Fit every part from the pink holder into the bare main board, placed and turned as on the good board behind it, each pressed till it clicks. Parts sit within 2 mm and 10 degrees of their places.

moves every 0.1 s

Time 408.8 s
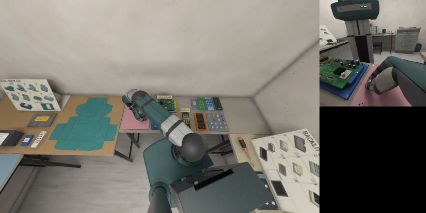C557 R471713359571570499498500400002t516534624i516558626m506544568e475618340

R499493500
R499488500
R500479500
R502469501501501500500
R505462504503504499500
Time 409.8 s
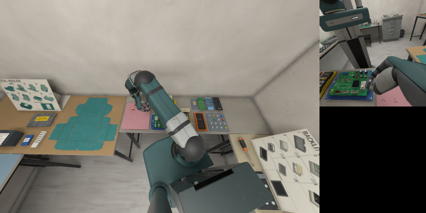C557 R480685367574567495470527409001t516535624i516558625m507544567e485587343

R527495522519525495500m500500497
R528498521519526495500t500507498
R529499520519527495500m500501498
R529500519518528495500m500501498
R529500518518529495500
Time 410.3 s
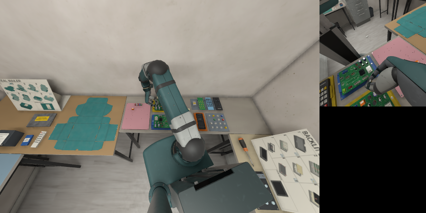C557 R496684378575563479437557448001t516535624i516557625m507545564e499577347

R529500517517529495500
R530499516517529496500
R531499515516530496500
R531499514516531496500
R531499513515531497500
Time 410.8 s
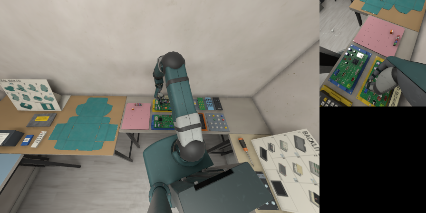C557 R512684385562567459429570507001t516535624i516557625m507545563e514568347

R532498512515530497500
R533499510515531498500
R533499509515531498500
R533499508514532499500
R533498507514532500500
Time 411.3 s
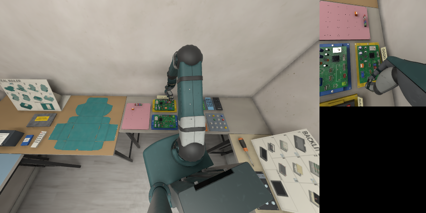C557 R529684390536578448452563561001t515535624i516557625m507545563e528560343

R534498505514532500500
R535499503514531501500
R536499503514531501500
R536498502514532502500
R537499500514532503500
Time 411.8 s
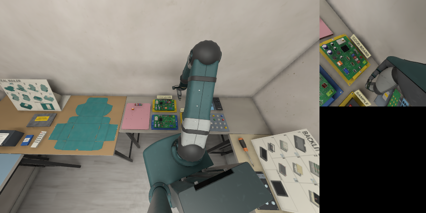C557 R544684392508589456493545589001t515535624i516557625m507545563e540553337

R538499498515531503500
R538499496515530503500
R538499495516530504500
R539500494516530504500
R540500492516530505500t502507498
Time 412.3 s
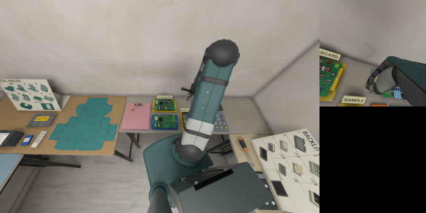C557 R565684391482598489548518586001t515535624i516557625m507545563e549550331

R540501490516529505500
R540501488517529505500
R539501487518528505500
R539501485519528505500
R540502483519527506500
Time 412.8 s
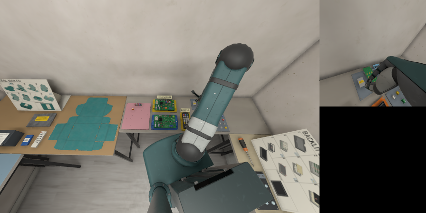C557 R582684387477593528582503557001t517535624i516557625m507545563e560551329

R539503482519526506500
R537503481519524505500
R533503482518521504500
R528503484515517504500
R521502487511513503500
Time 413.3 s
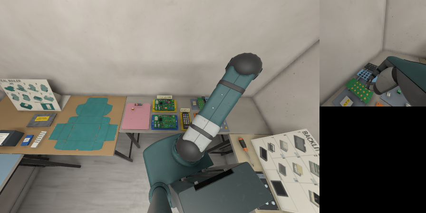C557 R601684379488574566598500518001t517535624i516557625m507545563e572559329

R514501491508508502500t500506499
R508501495504505500500t500503499i501496498m500499501
R504501498502502500500i500496499m500499503
hold
Ri500497499m500500503
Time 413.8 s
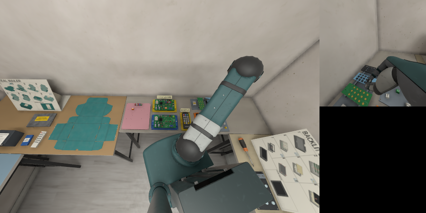C557 R604684378492570571599500511002t516534624i516558626m507544566e576562329

hold
B500500501
B499500507
B497500515
B495500525
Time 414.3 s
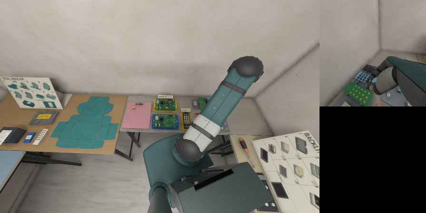C557 R604684378492570571599500511002t516534624i516558625m507544567e576562329

B493500533
R499500500 B492500542
B490500549
R499500500 B489499555
B487499562
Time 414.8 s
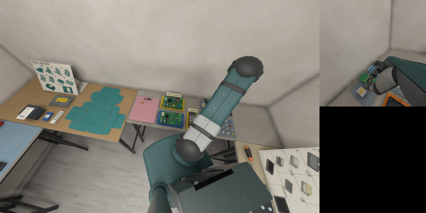C557 R604684378492570571599500512002t516534624i516558625m507544567e576562329

B486499569
B485499574
B484499579
R499500500t499503499i501496499m500499501 B483499583
R499500500500499500500 B482498587
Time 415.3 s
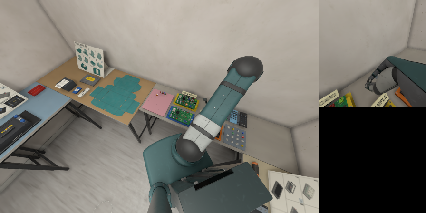C557 R604684378491570571599500512002t516534624i516558625m507544567e578562329

B481498590
B481498590
R500499500500500500500 B481498591
B482498591
R500500500 B482498589
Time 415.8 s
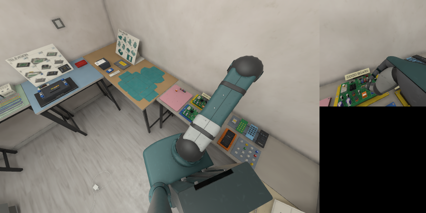C557 R604684378491570571599500512001t516534624i516558625m507543568e578562329

B482498586
B482498583
B483498581
B484498576
B485498570
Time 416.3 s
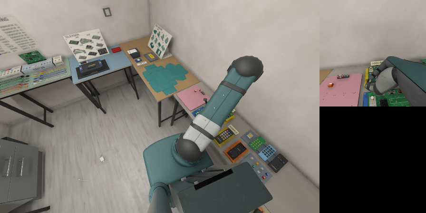C557 R604684378491570571599500512001t515534624i516558625m507543568e576562329

B486499564
B488499557
R501500500 B489499551
B490499544
B492499536
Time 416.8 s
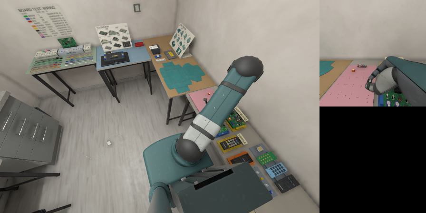C557 R604684378492570571599500512001t515534624i516558625m507543568e577562329

B494499528
B496499520
B497499512
R501500500t501504500i500496499 B499499505
B504499503
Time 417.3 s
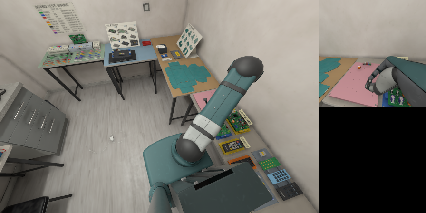C557 R604684378492570571599500512001t516534624i516558625m507543568e576562329

R500500500 B512499505
B521499511
B528500517
B535500523
B542500525
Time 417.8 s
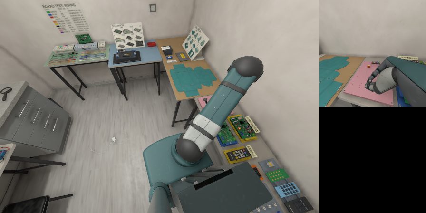C557 R604684378492570571599500512001t516534625i516558625m507543568e576562330

B550501528
B555501533
R499500501 B560502535
B564502537
B568502538
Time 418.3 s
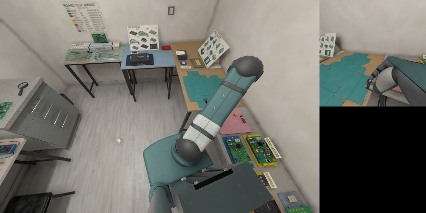C557 R604684378492570571599500512001t516534625i516558626m507543568e578562326

B570503539
B573503541
B573503540
B573503539
R500500500 B572503539
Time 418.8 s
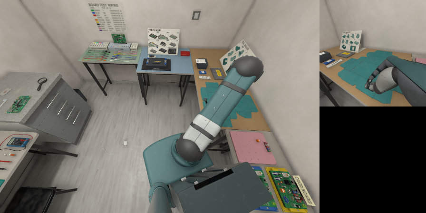C557 R604684378492570571599500512001t516534625i516558626m507543568e578562325

B570503537
B567503536
B563502533
B558502530
B553502528
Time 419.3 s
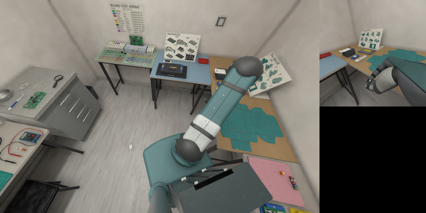C557 R604684378492570570599500512001t516534625i516558626m507543568e578562326

B547502525
B540501520
B533501516
R501499498 B525501513
B517501509
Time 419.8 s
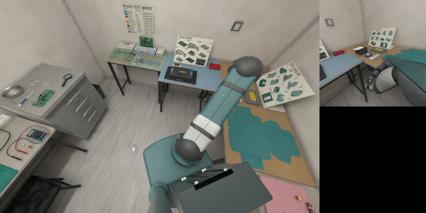C557 R605684377492571570599500512001t516534625i516558626m507543568e577562328

B509501504
B504501499
B501501493
B502501486
B503501479
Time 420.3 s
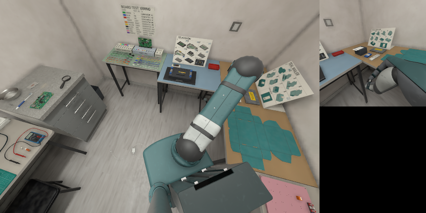C557 R604684378492570571599500512001t516534625i516558626m507543568e575562329

R500501500500500500500 B505501472
B506500464
R501500500 B508500457
B509500451
B510500445
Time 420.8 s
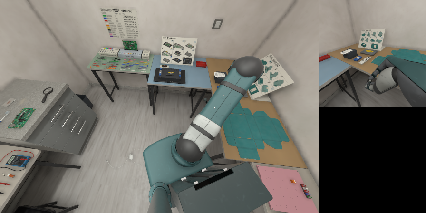C557 R605684377492570571599500512001t516534625i516558626m507543568e575562329

B511500438
B512500433
R501500500 B513500428
B514500423
B514499419
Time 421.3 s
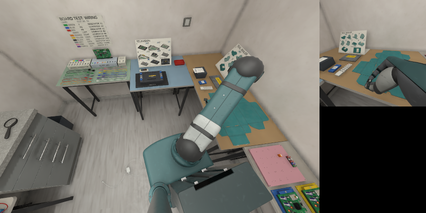C557 R605684377492570571599500512001t516534625i516558626m507543568e576562329

B515499416
B515499414
B515499412
B516499410
R501500499 B516499410
